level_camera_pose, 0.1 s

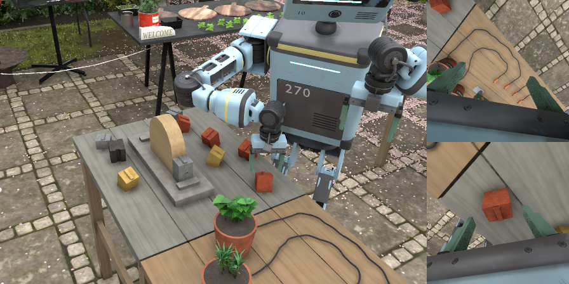R 207 843 1137, 0 100 0, -100 0 -4, 86. L 416 552 918, 0 100 0, 90 0 -45, 110. Base. Camera 1771, 2 55 84, 100 -3 0
R552711534500600500400500496086 L604638479500600500590500455110 B500500500

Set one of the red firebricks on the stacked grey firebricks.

R552716534500600500400500495086
